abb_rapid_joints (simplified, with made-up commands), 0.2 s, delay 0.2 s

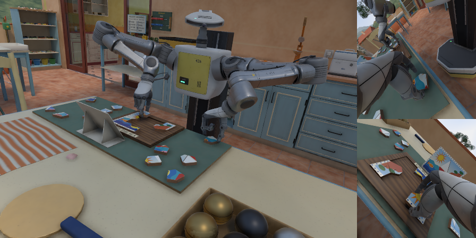R joints 100 49 -103 140 45 -68 109, 499 -12 53, -3 0 -100, 95 31 -3, 29, tips 13 18 134, 17 79 136, 7 48 74, -11 45 65. L joints 59 94 -60 122 131 -61 -66, 460 334 40, -1 -2 -100, 12 99 -3, 38, tips 12 -13 134, 17 -88 135, 6 -47 80, -11 -43 71. Torso joints 528. Base. Camera 1250 690 444, -77 -52 -37, -58 81 8
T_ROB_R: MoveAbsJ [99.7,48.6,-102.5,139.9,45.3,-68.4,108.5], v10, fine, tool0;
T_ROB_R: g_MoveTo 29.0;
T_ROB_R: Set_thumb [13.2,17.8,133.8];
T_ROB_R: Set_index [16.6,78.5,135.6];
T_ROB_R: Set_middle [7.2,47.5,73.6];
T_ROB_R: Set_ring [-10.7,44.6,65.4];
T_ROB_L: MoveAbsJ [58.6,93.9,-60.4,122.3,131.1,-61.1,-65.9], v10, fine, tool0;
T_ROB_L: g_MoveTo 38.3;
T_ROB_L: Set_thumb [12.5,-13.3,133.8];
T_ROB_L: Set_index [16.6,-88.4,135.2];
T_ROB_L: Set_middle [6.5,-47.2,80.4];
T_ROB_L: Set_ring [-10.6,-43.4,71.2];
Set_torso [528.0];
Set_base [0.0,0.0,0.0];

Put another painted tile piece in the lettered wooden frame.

T_ROB_R: MoveAbsJ [98.0,48.3,-102.9,140.0,42.3,-68.9,109.5], v40, fine, tool0;
T_ROB_R: g_MoveTo 14.3;
T_ROB_R: Set_thumb [13.1,22.5,133.5];
T_ROB_R: Set_index [16.1,73.8,135.0];
T_ROB_R: Set_middle [7.2,47.1,73.9];
T_ROB_R: Set_ring [-10.7,44.1,66.0];
T_ROB_L: MoveAbsJ [57.5,93.3,-61.0,122.7,129.4,-59.5,-65.6], v40, fine, tool0;
T_ROB_L: g_MoveTo 38.1;
T_ROB_L: Set_thumb [12.4,-12.9,133.8];
T_ROB_L: Set_index [16.6,-88.1,135.3];
T_ROB_L: Set_middle [6.5,-47.2,80.5];
T_ROB_L: Set_ring [-10.6,-43.4,70.5];
